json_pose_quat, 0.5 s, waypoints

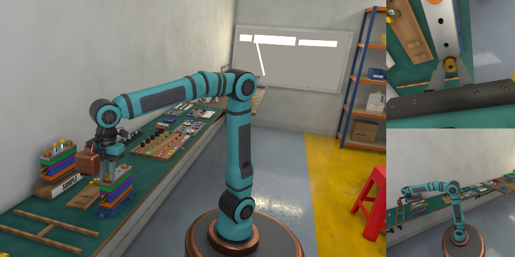R 615 280 939, 0 0 -100, -93 36 0, 25. Base. Camera 435 1218 1442, -11 -94 -32, -99 9 6
{"arm": {"position": [0.615, 0.280, 0.939], "rotation": [0.001, 0.565, -0.825, 0.000], "gripper": 0.025}, "base": [0.000, 0.000, 0.000]}

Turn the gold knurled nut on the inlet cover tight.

{"arm": {"position": [0.616, 0.281, 0.938], "rotation": [-0.001, 0.011, -1.000, -0.001], "gripper": 0.000}}
